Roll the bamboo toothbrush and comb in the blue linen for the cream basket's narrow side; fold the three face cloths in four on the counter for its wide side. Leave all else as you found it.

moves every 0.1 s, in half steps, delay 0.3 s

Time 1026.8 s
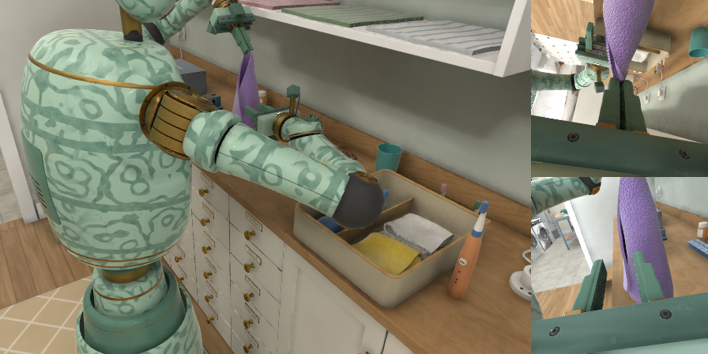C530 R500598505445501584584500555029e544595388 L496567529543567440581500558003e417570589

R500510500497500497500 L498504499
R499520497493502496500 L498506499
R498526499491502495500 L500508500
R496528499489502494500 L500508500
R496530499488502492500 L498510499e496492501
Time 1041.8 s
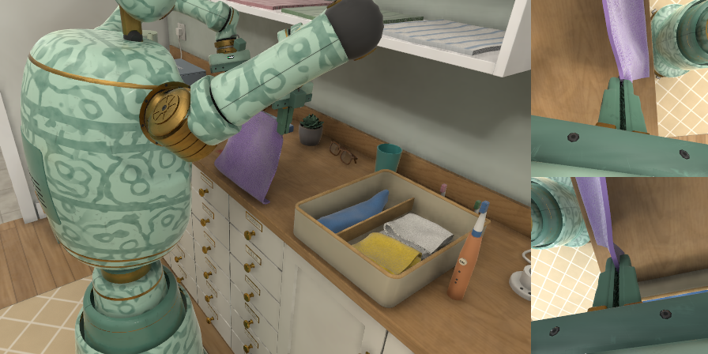C530 R520606484492599511582500557003e538531409 L488602529517595474404510472003e418539581

R527534519 L527536519501498498500
R527534519 L527536519
R527536519501500498500 L527536519
R527536519501500496500 L527534519503500497500
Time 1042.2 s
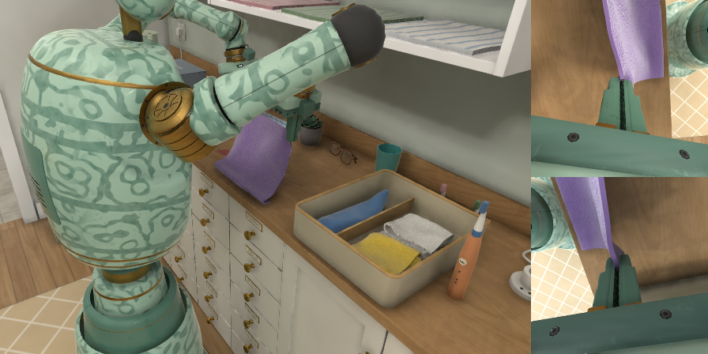C530 R526613488492599511582500557003e541535414 L494609534517595474404510472003e422543582

R527534519 L527534519
R527532519503500499500 L527534519501498498500
R529532520503500497500 L527534519501498498500
R527532519503500497500 L527532519503498497500
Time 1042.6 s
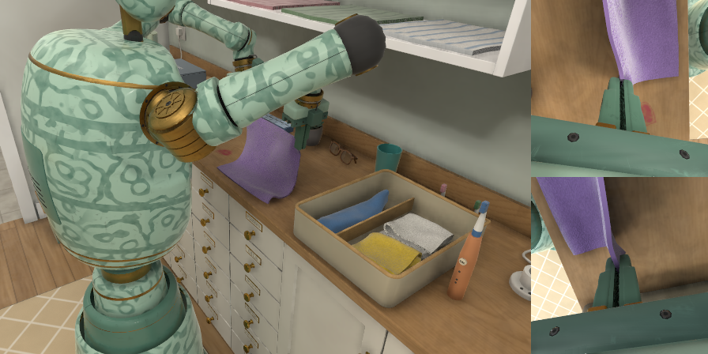C530 R533622493493599511582499557003e543540420 L501617538518595476405511472003e428549582

R527530519503500497500 L525530519503498497500
R527528519503500497500 L525530519501498496500
R525528519503500497500 L525528519501498496500
R525528519503500497500 L525528519503498497500
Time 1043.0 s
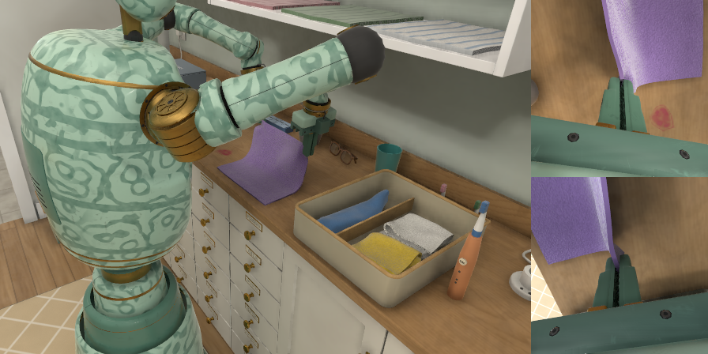C530 R539628497495599513582496557003e545545424 L507624543520595477405513471003e432554582

R526526517501500496500 L525526519504498495500
R526524517501500496500 L524524516
R524522518503500497500 L522522516
R522522516503500497500 L522522516501498496500
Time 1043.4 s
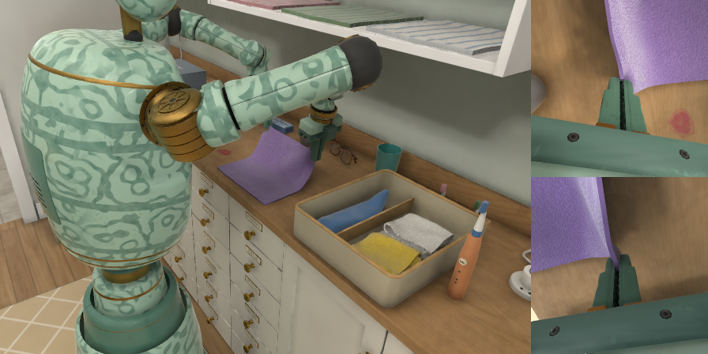C530 R545634501497599514582494557003e546550428 L513630547523595479406516470003e435558582

R522520516e496502518 L522522516503498497500
R522520516501502496500e498506514 L520520515
R522518516e499512515 L520518515501498498500
R521518513503500499500e500512513 L520518515501498496500
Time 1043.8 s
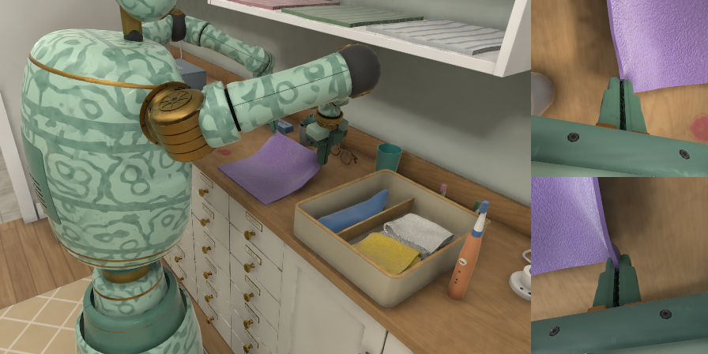C530 R551639505499599516582492557003e546553432 L518634551524595480406518470003e439562581

R520518515503500497500 L518518514
R518518514 L518518514
R519514512 L519516512503500497500
R517514512503500499500 L517516512
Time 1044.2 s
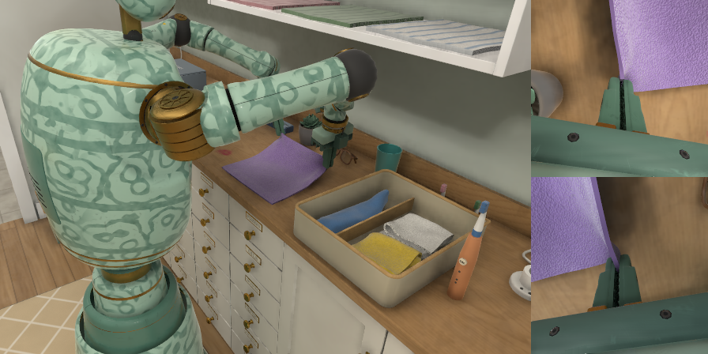C530 R555643509501599517582490556003e546556435 L523638554525595480407519470003e442565580

R517516512 L517514512
R517514512 L515514511501498498500
R510508507501500498500 L510510507
hold
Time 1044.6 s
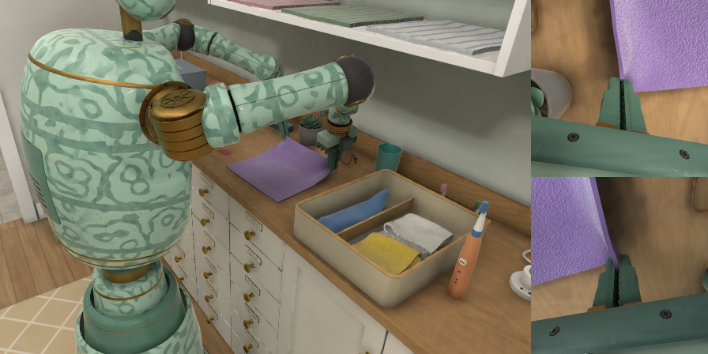C530 R559645511501598517582489556003e546559437 L526641557526595482407520470003e444568579

hold
R498502499501500498500
R500502500
hold
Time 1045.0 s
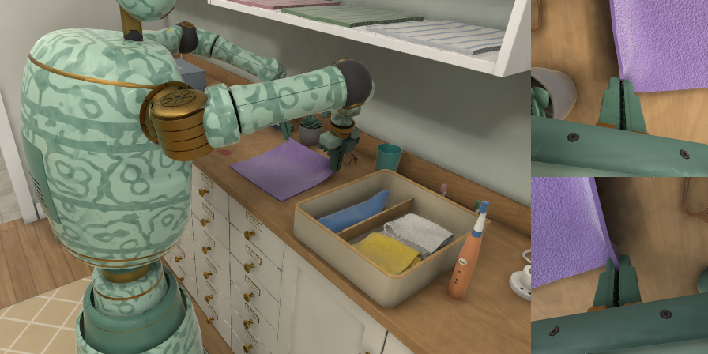C530 R561646512502598518582488556003e546561439 L528642558527594482407521469003e445569578

hold
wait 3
R495494496 L495496496
R492488493 L491490495501500498500
R490484493 L489486494
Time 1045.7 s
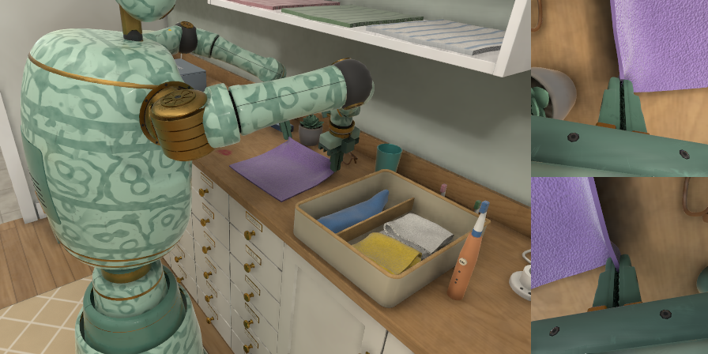C530 R561647512503598518582488556003e546561439 L528642558527595482407521469003e445569578

R488486492 L488488492
R489486490 L489488490500502500500
R487486489 L487488489
R485486489 L485486489
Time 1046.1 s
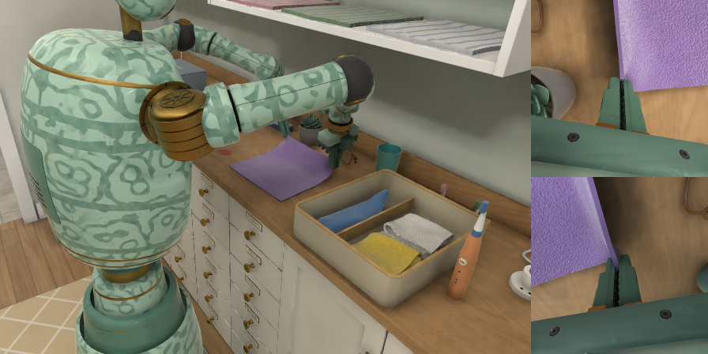C530 R559643511503598518582488556003e546558437 L526640557528594482407522470003e443567579

R485484489501500498500 L483486488499502497500
R483484488 L481486488
R479484487 L480486485501502498500
R478486484503500499500 L476486482501502498500e482470505
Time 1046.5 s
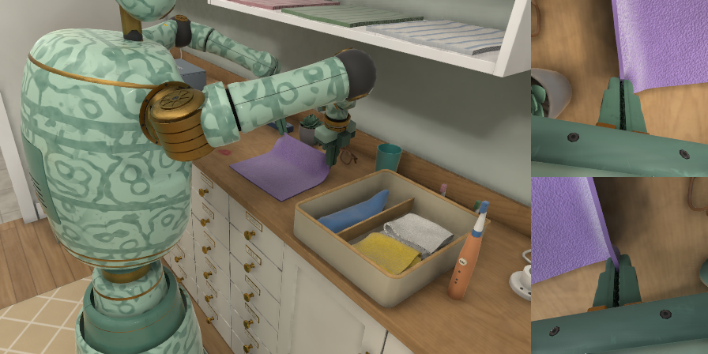C530 R556640509503598518582487556003e546555434 L523636554528594482407522471003e440565580

R478486482 L475486481501502496500e479472506
R475486481501500498500 L473486479
R471484478501500496500 L469486478501502496500
R471486478501500496500 L468486477504502495500
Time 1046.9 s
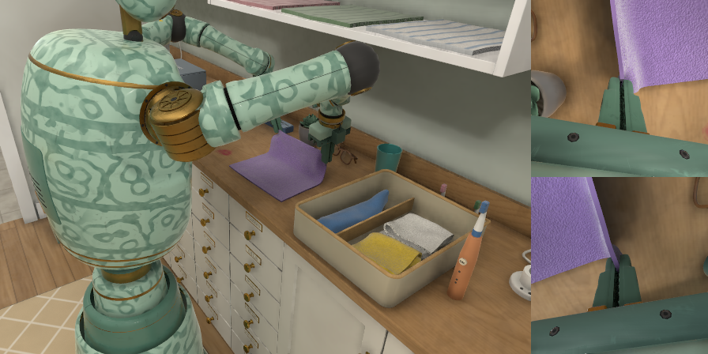C530 R552637506504598520582486555003e546552431 L519633551530594482407524472003e437562581

R469488478503500497500 L464488474504502495500
R468492477503500497500 L464492474504504495500
R468498477504500495500e501496477 L464498474502504494500
R469504478504502495500 L464506474502502492500
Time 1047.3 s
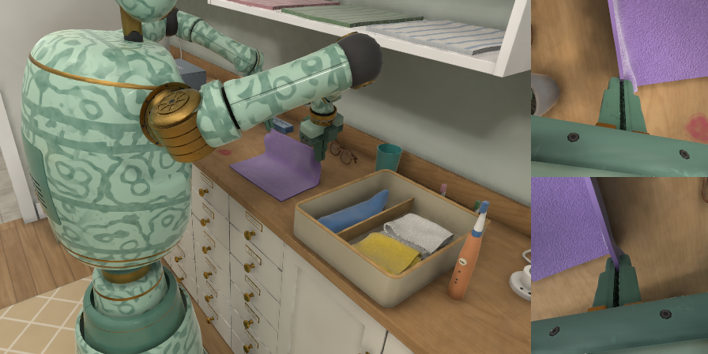C530 R545633501507598521582483555003e545546425 L511630546533593483408529474003e431557583

R469512478504502495500 L464512474502502492500
R471518478504500493500 L464518474502502492500
R473520481504500493500e505508485 L466522476503502490500
R475520481504502495500e506516487 L469522478503504490500
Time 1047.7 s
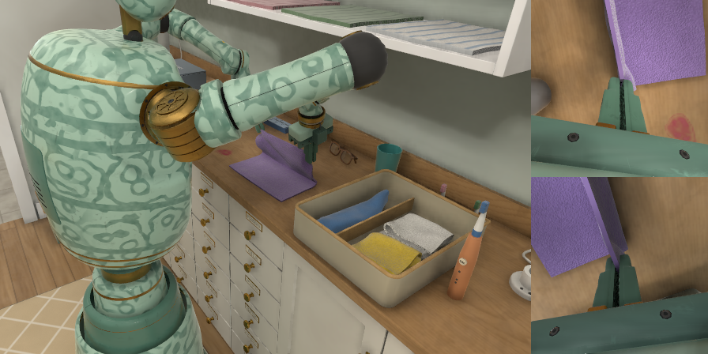C530 R539632497510597523582479554003e546546422 L504630541537591484409533477003e427556584

R478520482504502495500e505514491 L474522477502504492500e484524510
R483520486504502495500 L480522479502502494500e478582516
R486516491502500494500 L484518484502502494500e463634517
R486520491502500494500 L483522494502500494500e456646507
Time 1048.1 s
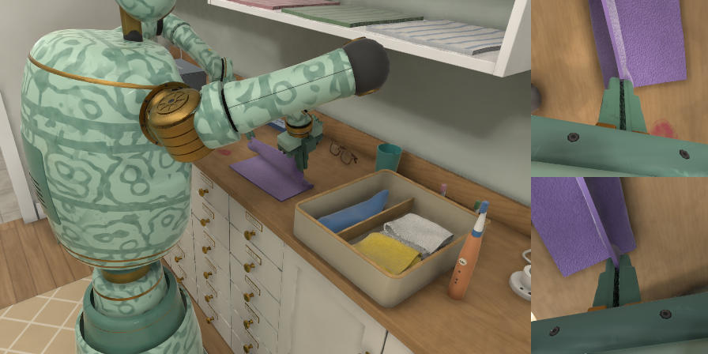C530 R534636493514595526581474553003e547548419 L498634535543589485410540480003e423558586

R487520489504500495500 L482524496502500492500e460622493
R487520487504502495500 L483524493504500493500e470590488
R487520489 L486524491504500493500e476562488
R488520492501500496500 L488522492504502495500e482540490
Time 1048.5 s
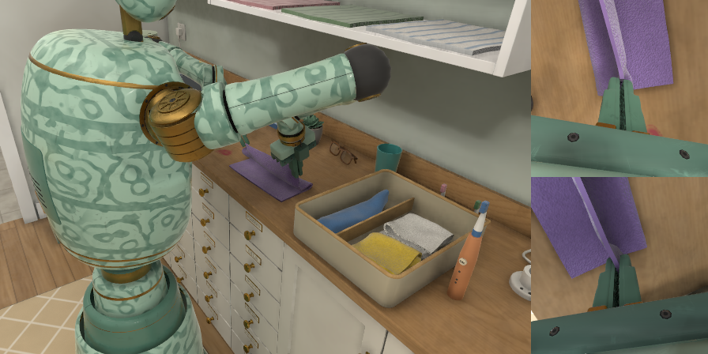C530 R530640490518594528580469552003e547550419 L494638533546588486412543481003e417582589

R490518493503500497500 L488520492501502496500
R492516493503500497500 L489518490501502496500
R492518493503500497500 L490520491503502497500
R493516496 L491518495503502497500
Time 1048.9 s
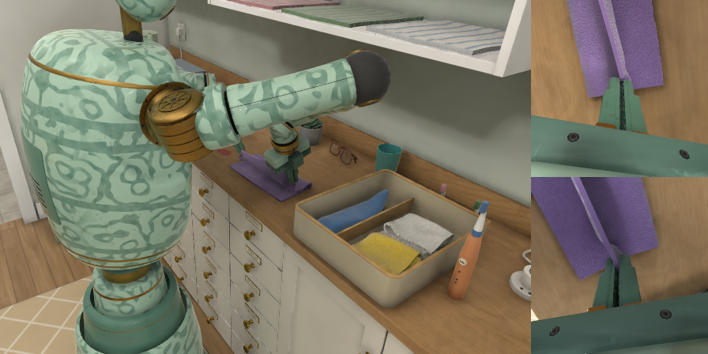C530 R528644488520593530579466551003e548553421 L491642531550586488414547483003e411598586

hold
R499504497
L498502499
hold
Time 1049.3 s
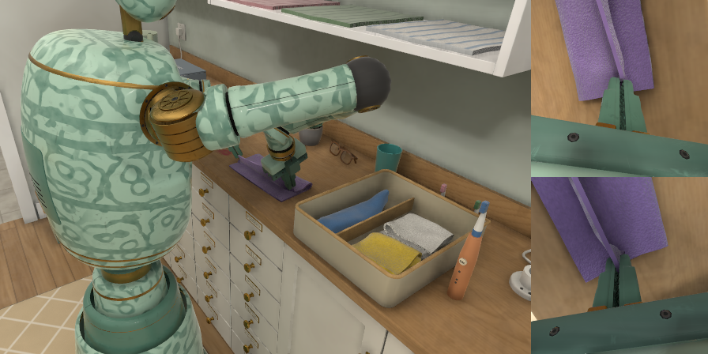C530 R526647487522592531579464550003e549556421 L489645530552585489415550485003e409601585

hold
R498506499501502496490 L498506499501500498490
R497508497 L497510497502500494500
R495508496503500497500 L495512496502500494500
R497506497503500497512 L496510499502498494518
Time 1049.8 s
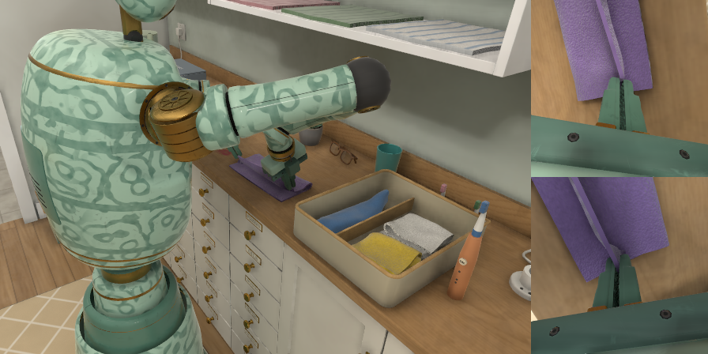C530 R526647487522592531579464550003e549556421 L489645529552585489415550485003e408601585

R502504501 L502502501
R507498504501500498519 L507492504500500500522
R505488504 L504480508502504501500
R503478499500500500503 L494472511504508501500
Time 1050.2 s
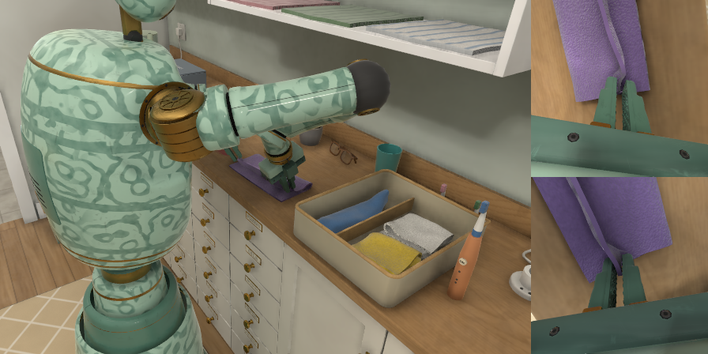C530 R526648487524591533578462549014e549557422 L488647529555583490417553485020e407603585

R499474496499502502500 L487474513503510503500
R498474493499504504500 L487478513504512506500
R496476492499506504500 L487484513504514506500
R494476492498506506503 L485486514505514504503
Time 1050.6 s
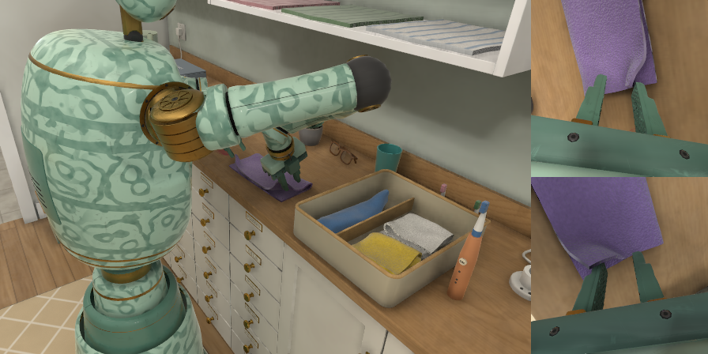C530 R527644487525591533578462549031e549555421 L488642531554584489416553489031e407600586

R491476489498504506500 L482492515505514504500
R490478486500506506500 L481494513504514506500
R494486492500510506500e494480487 L485494514506512506500
R499492497499512508500 L489492515508514507503
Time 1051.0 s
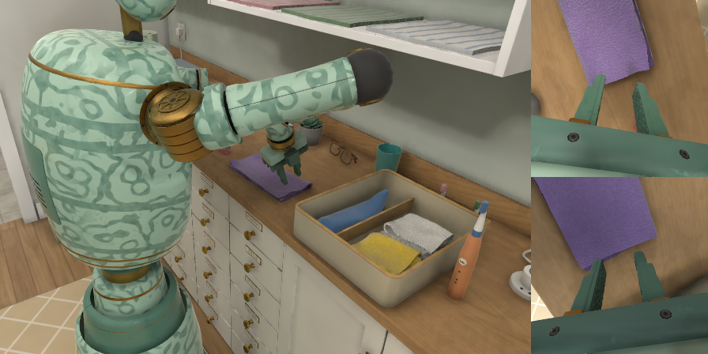C530 R526638485522593531582465546034e548551416 L485638534549586487413550501034e402594588

R500496500499514508500 L488490519508514509500
R500496500499516508500 L485486520510516509500
R500498500499516508500 L484484522511518510500
R502496501499518510500 L483484526511520512505
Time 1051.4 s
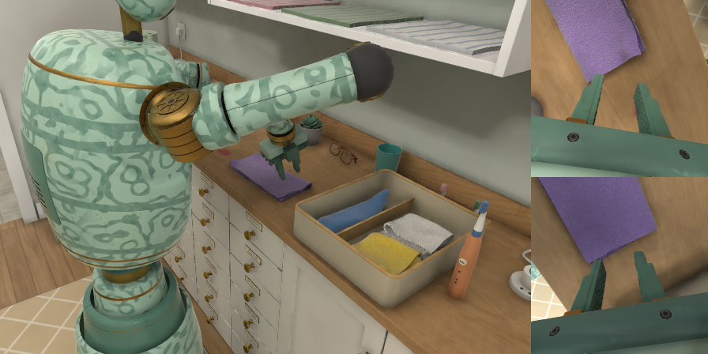C530 R525635484520594529587469540034e547549415 L482636537544589487412545511037e401591588

R502496501499520510500 L479482531512522514500
R500496500500522513500 L476480534514524515503
R500498500500524513500 L475478538516526516500
R502498501500524513500 L474478542515528518504
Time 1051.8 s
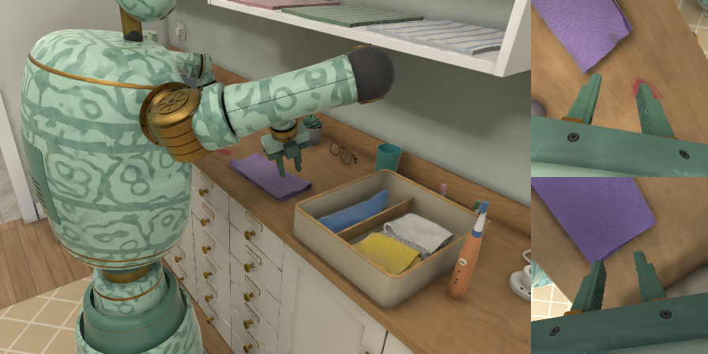C530 R526634484516595525594477526034e547550414 L478632544533594489411535529042e400585590

R501498503499526515500 L473476546513530517500
R501500503499528516500 L473478546512530516504
R501500503499530515500 L475480544508530515500
R502502501498532514500 L476480543508530513503
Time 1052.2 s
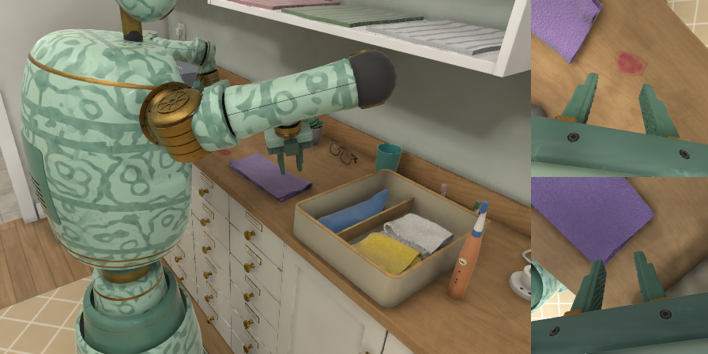C530 R526633485511597523599487508034e548551412 L472626553520598493416520551049e398580590

R501504503498534514500 L476480543508528513500
R503504505498534512500 L479484539507524511500
R503506503496534511500e499498508 L482488536505520510500
R501508504496532511500 L481490532505518510504
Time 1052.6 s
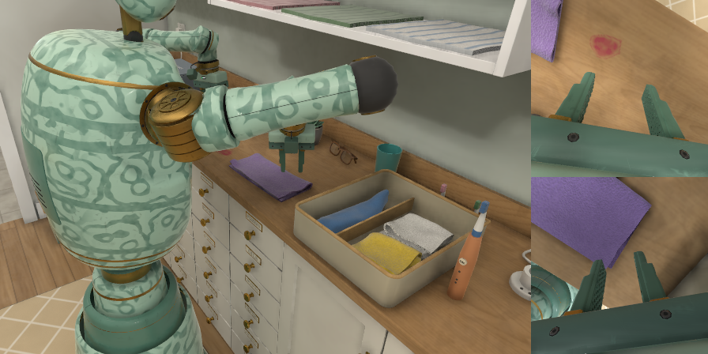C530 R527633485505598519599498484034e549554412 L467621562509600496428509569056e395576590

R500508506496532511500 L484490529506516508500
R500510506496530511500 L486492523504514506500
R501510504497528510500 L491496514503508505500
R499510504497528510500 L496500505501504503500
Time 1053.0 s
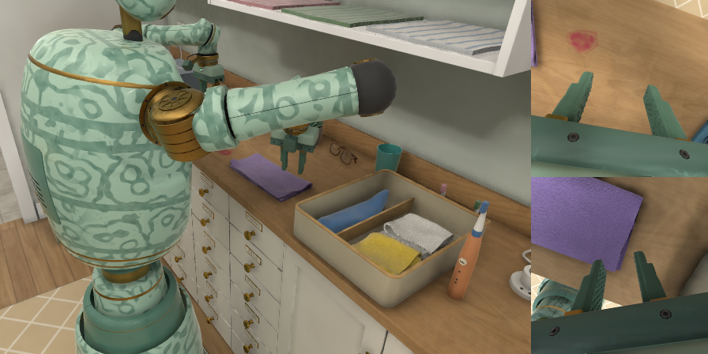C530 R527634486502599516592505462034e549555413 L464618569502600499438503578060e394575590

R500510506498526508500
R500512506498524508500
R500512506498522508500
R498512506498520508500
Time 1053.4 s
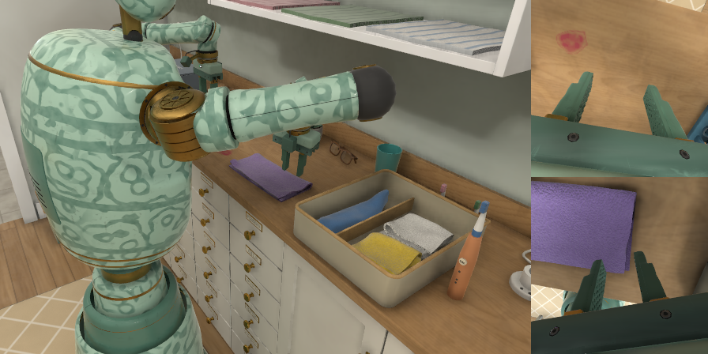C530 R527636488497599513580510441034e550558415 L462617571500600500442500582060e394574590

R498510506498518506500
R499508504498516506500
R499510504498516506500
R501510504499514504500
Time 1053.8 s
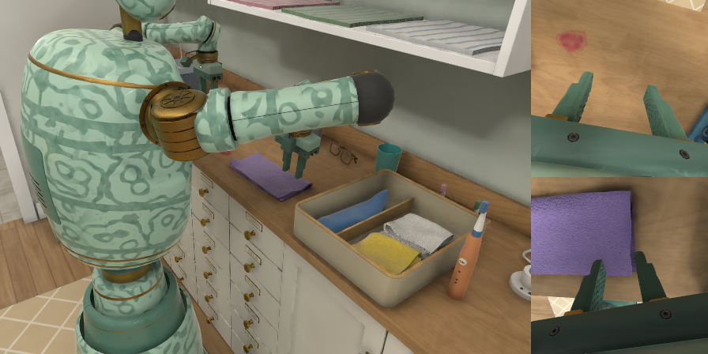C530 R527638489494599512569513429034e550561417 L462617571500600500442500582060e394574590

R499506502499508502500
hold
hold
hold
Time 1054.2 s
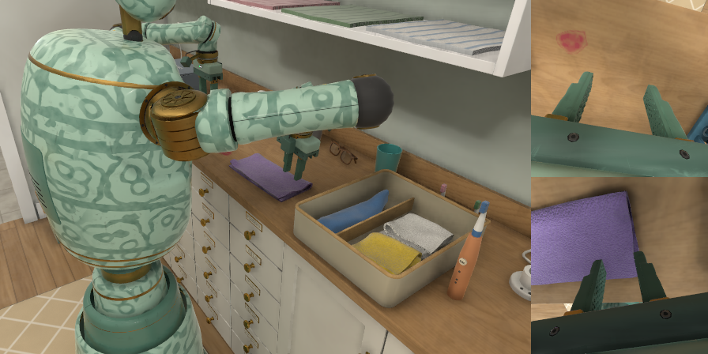C530 R527639490491599511562514422034e550562418 L462617572500600500442500582060e394574590

R501510498 L491500508
R501516498 L482500517500500500504
R501520498 L472498527
R501524498 L469498532500500500503
R501528498 L463496536
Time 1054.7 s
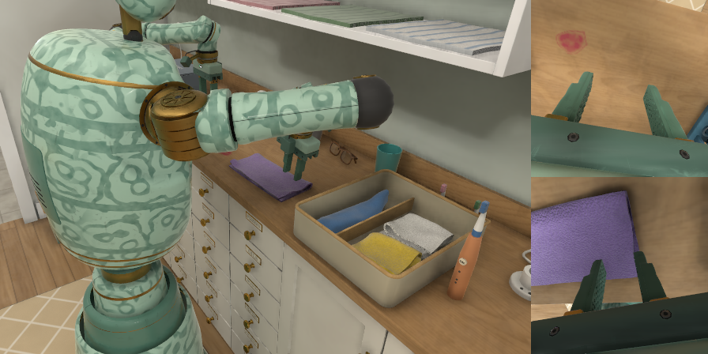C530 R527640490491599511562514422034e550563418 L462617572499600500442500582060e393574590

R501530498 L460496540
R501528498 L461496536
R501526498 L464498533500500500504
R501522498 L472498527
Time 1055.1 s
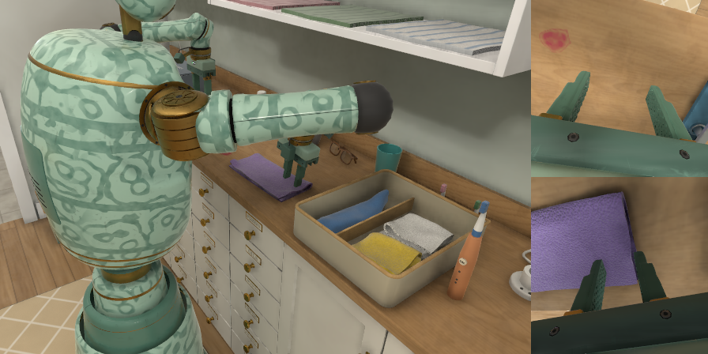C530 R527646489491599511562514422034e551566418 L454616580500600500442500582066e382574588

R500518500 L479498520
L487500513
hold
hold
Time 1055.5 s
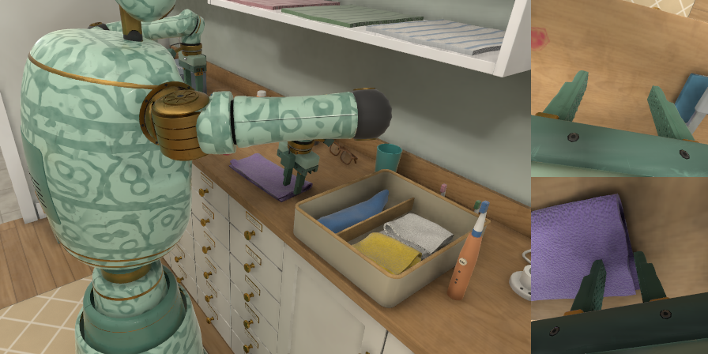C530 R528650489491599511562514423034e551569419 L448615586500600499442500582070e377573586

R501502498
hold
R500504500
R498508499
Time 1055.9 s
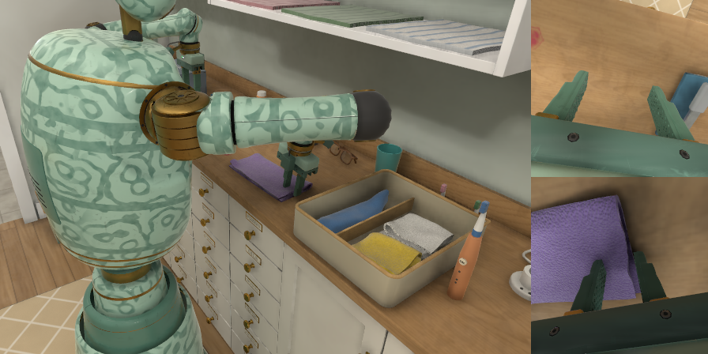C530 R528651489491599511562514423034e551569419 L446615588500600500442500582070e375573586

R498510499
R500508500
R500506500
R500508500
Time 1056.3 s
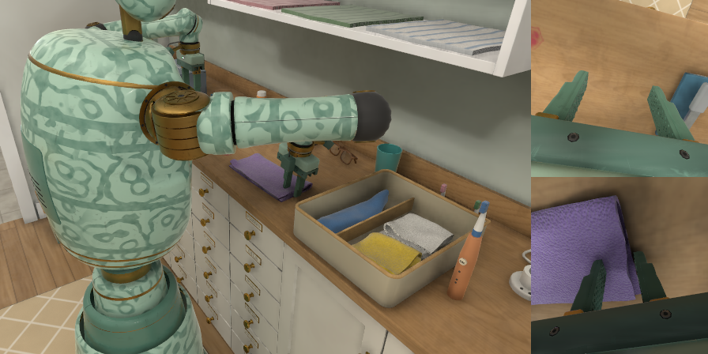C530 R528652489491599511562514423034e551570419 L446615588500600500442500582070e376573586

R500508500
R500502500
hold
hold
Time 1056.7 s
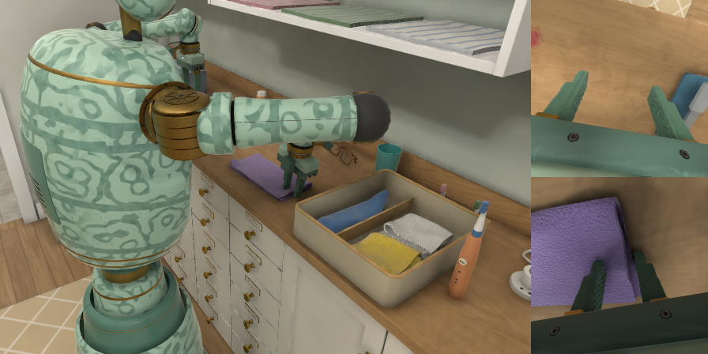C530 R528653489491599511562514423034e551570419 L446615588500600500442500582070e376573586

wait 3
R500504500500500500493
hold
R497504503502502501493
R494504504
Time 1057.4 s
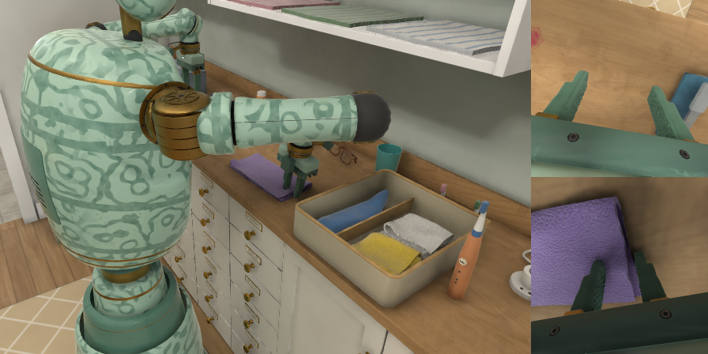C530 R528653489491599511562514423029e551570419 L446615588500600500442500582070e376573586

R494504504500500500496
hold
R496506505500500500494
R496506505
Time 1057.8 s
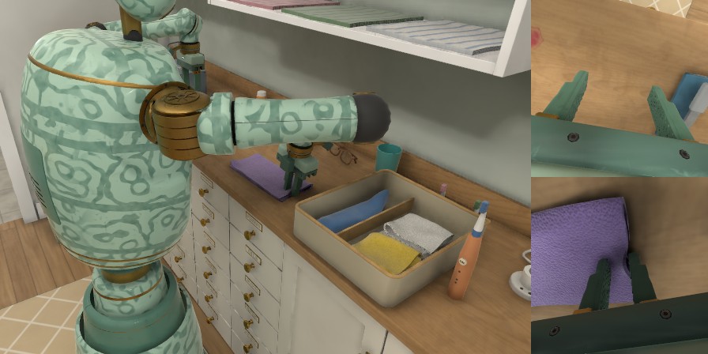C530 R527653490491599512561515422018e551571420 L446615588500600500442500582070e376573586

R497504503500500500497
R497504503
R496506505500500500496
R494506504
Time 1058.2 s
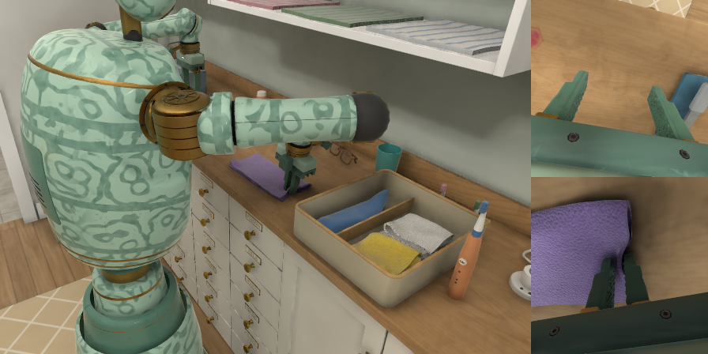C530 R526652491491599512561515422010e551571421 L446615588500600500442500582070e376573586

R494506504
hold
R497506503
R497506501500500500490
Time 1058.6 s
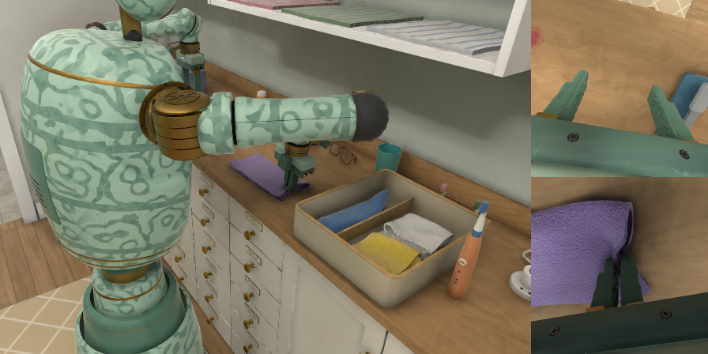C530 R526652492491599512561515422005e551571422 L446615588500600500442500582070e376573586

hold
hold
hold
R500506500
